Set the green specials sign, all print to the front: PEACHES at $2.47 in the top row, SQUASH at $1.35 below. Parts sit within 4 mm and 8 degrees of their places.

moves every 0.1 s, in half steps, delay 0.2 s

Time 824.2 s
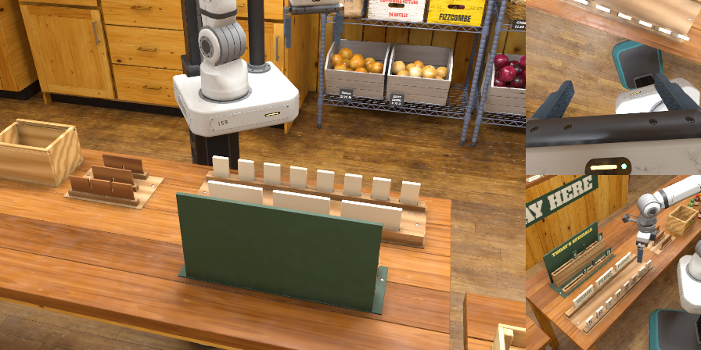C533 R527622582501600500400501491110e467543651

R473500483499508502500 B502502536
R472502480499510502500 B502502537
R471500482500510500500 B501502538
R471500482500510500500 B501502538
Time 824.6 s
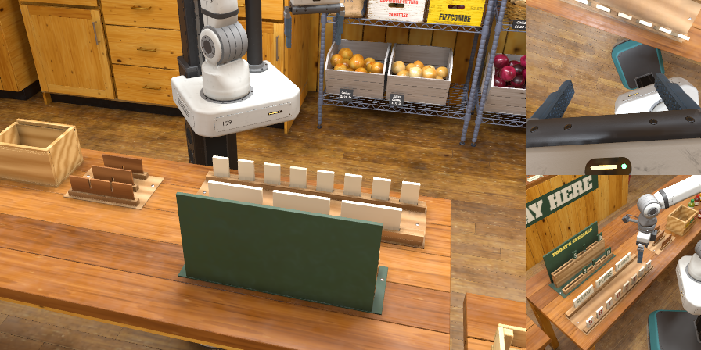C533 R527622582500600500400500491110e468543651

R470498484500510500500 B501503538
R472500480500510500500 B502503539
R470500480500510500500 B502503539
R467500481500510500500 B502503539
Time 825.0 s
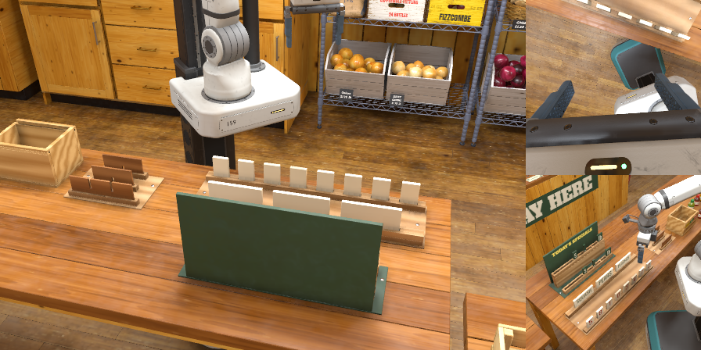C533 R528621583501600500400501490110e468543652

R470500480499510502500 B502503539
R470500480499510502500 B502503538
R467500481500510500500 B502503538
R467500481500510500500 B502504539
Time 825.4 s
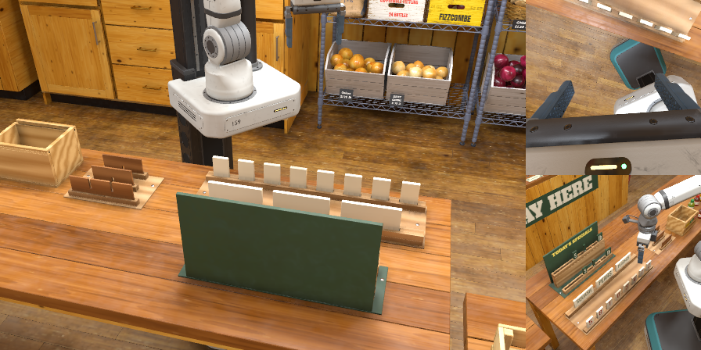C533 R528621583500600500401500490110e469543652

R470500480500512500500 B502504539
R470500480500512500500 B502504539
R467500481500510500500 B501504538
R465500480499510502500 B501504538
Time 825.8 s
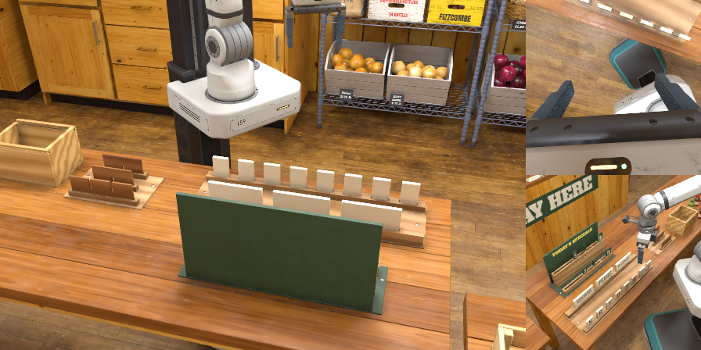C533 R528621583501600500401501490110e470543653

R465500480499510502500 B501504538
R470500480500512500500 B501504538
R470500480500512500500 B500504537
R468500479500510500500 B500505538
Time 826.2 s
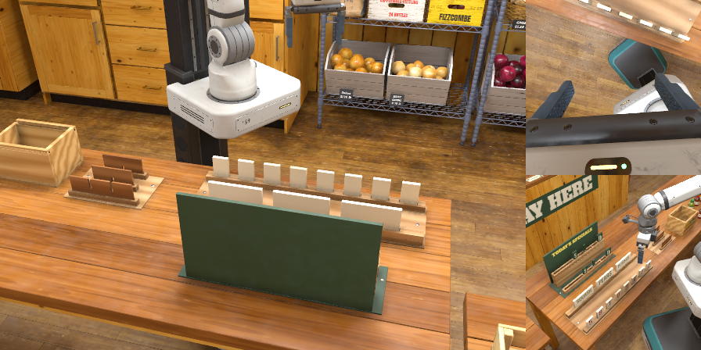C533 R528621583501600500400501490110e471543654

R469500481500510500500 B501505538
R472500480500510500500 B501505537
R470500480499510502500 B500505536
R468500479499510502500 B500505535
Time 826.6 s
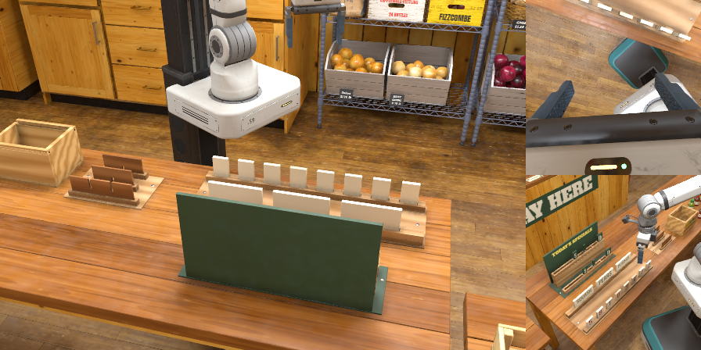C533 R528621583501600500401501490110e472543654

R469500481500510500500 B500505535
R471500482500510500500 B500505535
R471500482500510500500 B499505534
R471500482498510499500 B499506534
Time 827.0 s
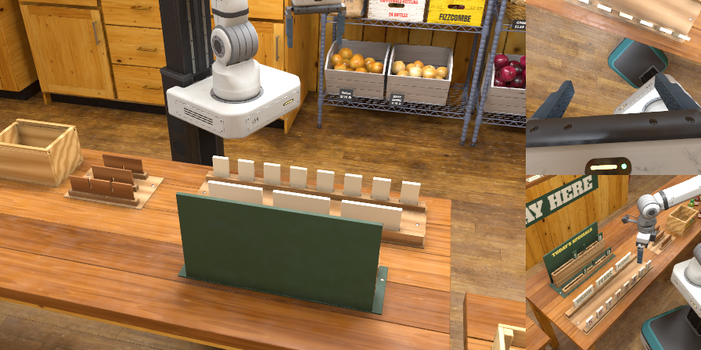C533 R528621582501600500401501490110e473543655

R473500481498510499500 B499506533
R473500483500510500500 B499506533
R473500483500508500500 B499506532
R473500483499508502500 B499506531
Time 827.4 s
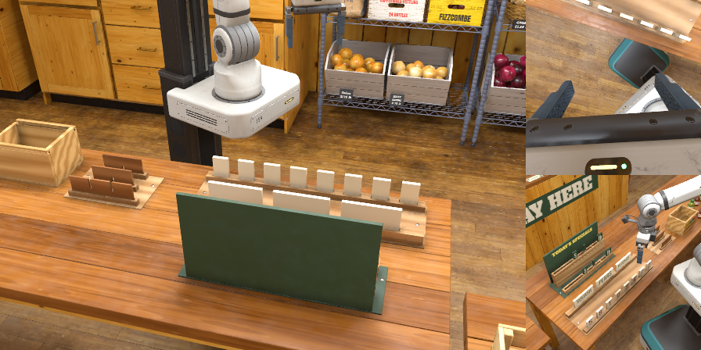C533 R528621582501600500400501490110e474543656

R474500484499510502500 B499506531
R474500484500510500500 B499506530
R474500484500508500500 B499506529
R474500484500508500500 B499506528
